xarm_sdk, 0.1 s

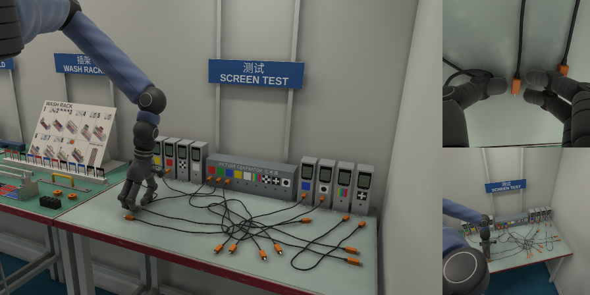R 448 -447 11, 0 14 -99, -85 53 7, 22, tips 0 -23 158, 15 22 160, -15 22 160. Base. Camera -601 -590 543, 95 -12 -30, -12 -99 2
arm.set_servo_cartesian([447.8, -446.5, 11.2, 176.0, 6.7, -122.5])
arm.set_gripper_position(124)
arm.move_thumb(0.0, -23.1, 158.3)
arm.move_index(15.2, 21.7, 160.2)
arm.move_middle(-15.2, 21.5, 160.2)
base.move(0.0, 0.0, 0.0)

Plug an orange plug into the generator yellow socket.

arm.set_servo_cartesian([447.4, -445.9, 7.8, 175.6, 7.0, -124.0])
arm.set_gripper_position(68)
arm.move_thumb(0.0, -17.1, 158.4)
arm.move_index(15.2, 16.7, 160.2)
arm.move_middle(-15.2, 16.5, 160.2)
